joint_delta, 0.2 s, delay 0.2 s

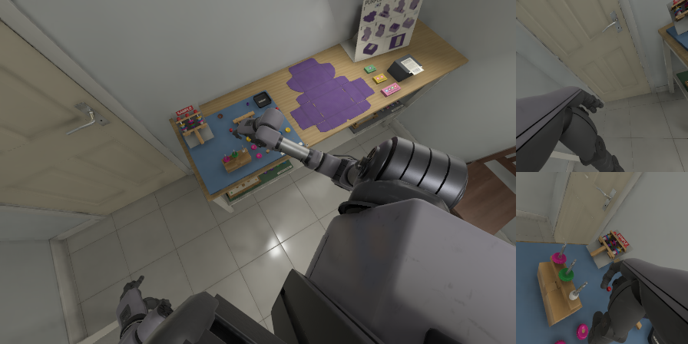R joints -8 23 108 22 -61 2, 442 -369 950, 0 0 -100, 100 9 0, 25, tips 16 19 108, 23 74 109, 5 43 74, -11 40 66, -27 37 59. L joints -14 6 128 4 -77 4, 390 290 1015, 0 0 -100, -100 0 0, 96, tips 15 12 123, 26 -105 124, 5 -106 125, -16 -106 122, -40 -102 103. Torso joints 626. Base. Camera 187 -45 1710, 16 -27 -95, -86 -51 0

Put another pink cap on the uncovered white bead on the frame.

R497518357558636431500t500500500i500500500m500500500r500500500l500500500 L500499500499500499500 B500500500
